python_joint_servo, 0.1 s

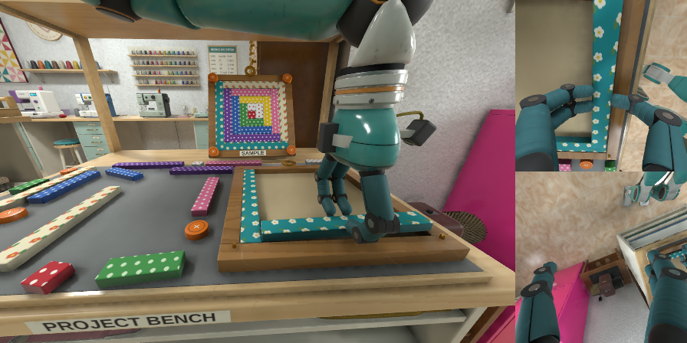R joints 97 126 -43 118 126 -109 -61, 294 -419 334, 0 0 -100, 0 100 0, 126, tips 0 -75 146, 12 74 147, -12 74 147. L joints 111 37 -86 109 -93 75 -64, 404 -25 43, 2 -4 -100, -94 -35 0, 21, tips 0 21 129, 12 -17 131, -12 -18 131. Torso joints 408. Base. Head 18 22. Camera 188 28 195, 88 28 -37, 30 -95 0
right.servo_j([1.686, 2.193, -0.744, 2.059, 2.206, -1.896, -1.067])
right.gripper.move(0.126)
right.move_thumb(0.000, -0.075, 0.146)
right.move_index(0.012, 0.074, 0.147)
right.move_middle(-0.012, 0.074, 0.147)
left.servo_j([1.942, 0.643, -1.504, 1.894, -1.619, 1.315, -1.109])
left.gripper.move(0.021)
left.move_thumb(0.000, 0.021, 0.129)
left.move_index(0.012, -0.017, 0.131)
left.move_middle(-0.012, -0.018, 0.131)
torso.move(0.408)
base.move(0.000, 0.000, 0.000)
head.move(0.309, 0.384)

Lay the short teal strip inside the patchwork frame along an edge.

left.servo_j([1.943, 0.631, -1.512, 1.880, -1.609, 1.331, -1.113])
left.gripper.move(0.007)
left.move_thumb(0.000, 0.015, 0.126)
left.move_index(0.012, -0.013, 0.129)
left.move_middle(-0.012, -0.013, 0.128)
